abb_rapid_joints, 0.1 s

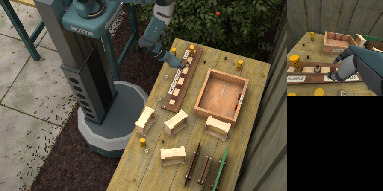R joints -6 74 127 -66 40, 448 78 95, 18 41 -89, 91 -41 0, 19, tips 15 23 125, 15 71 125, 7 43 74. Torso joints 940. Camera 800 -906 1662, -25 42 -87, 92 39 -8
MoveAbsJ [-6.5,74.5,127.0,-65.9,39.8], vmax, fine, tool0;
g_MoveTo 18.6;
Set_thumb [15.1,23.4,124.6];
Set_index [14.9,70.8,125.3];
Set_middle [6.6,43.3,73.6];
Set_torso [939.6];

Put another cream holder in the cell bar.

MoveAbsJ [-4.7,79.1,128.5,-75.7,47.2], vmax, fine, tool0;
g_MoveTo 18.9;
Set_thumb [15.2,23.1,124.6];
Set_index [14.8,70.9,125.3];
Set_middle [6.6,43.3,73.7];
